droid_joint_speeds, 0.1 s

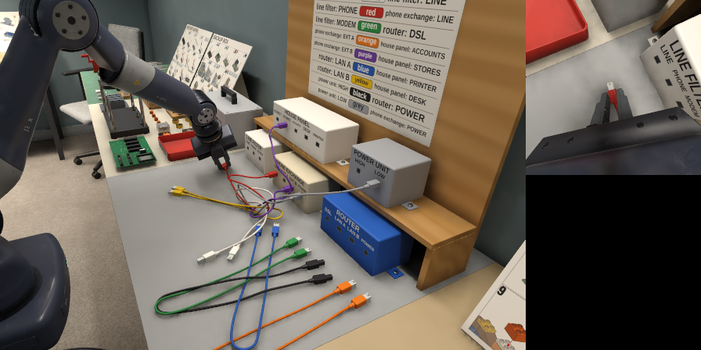R joints -20 44 80 19 31 -75, 604 242 19, 36 31 -88, 93 -20 31, 15. Torso joints 372. Base. Camera 299 -643 486, 39 79 -48, 90 -44 1

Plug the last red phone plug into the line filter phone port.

[0.01, 0.03, -0.03, 0.00, 0.01, -0.01, 0.86, 0.000, 0.000, 0.000, 0.00]
